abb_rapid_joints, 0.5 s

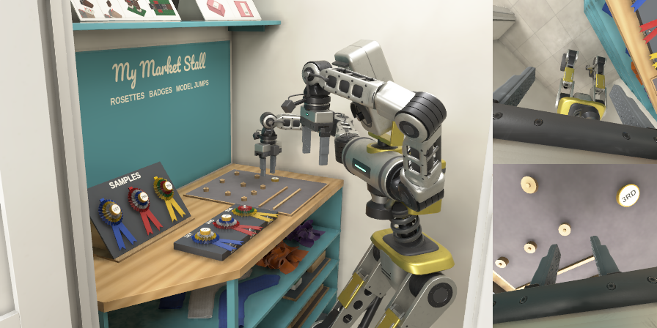R joints 83 112 -77 107 -85 95 52, 240 -550 938, 0 0 -100, -84 -54 0, 45. L joints 154 34 -110 100 143 -101 61, 313 135 1192, 0 0 -100, 0 -100 0, 110. Torso joints 349. Base. Camera 789 1346 1533, -23 -93 -27, -97 24 0
T_ROB_R: MoveAbsJ [83.2,112.4,-77.2,106.7,-85.5,95.2,52.0], vmax, fine, tool0;
T_ROB_R: g_MoveTo 45.4;
T_ROB_L: MoveAbsJ [153.8,34.5,-110.0,100.0,143.2,-101.0,61.4], vmax, fine, tool0;
T_ROB_L: g_MoveTo 110.0;
Set_torso [348.6];
Set_base [0.0,0.0,0.0];

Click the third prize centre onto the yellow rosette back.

T_ROB_R: MoveAbsJ [83.8,117.3,-81.2,93.2,-87.0,93.0,33.4], vmax, fine, tool0;
Set_base [-0.2,0.0,0.0];
